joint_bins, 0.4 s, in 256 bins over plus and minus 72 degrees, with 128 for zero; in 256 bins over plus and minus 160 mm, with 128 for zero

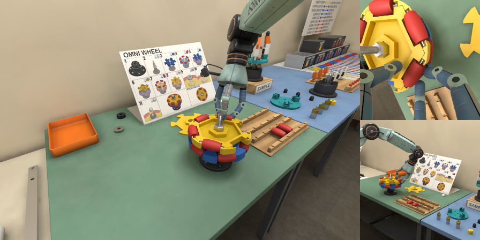R joints 36 42 68 20 85 27, 451 -260 112, -14 41 -90, 32 -84 -43, 31, tips 0 -40 147, 13 8 148, -13 8 147. Torso joints 211. Base. Camera 214 167 376, 62 -60 -51, -71 -71 -2

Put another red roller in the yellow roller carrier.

131 124 125 125 132 132 56 128 130 128 129 129 128 127 129 128 128 128 128 128
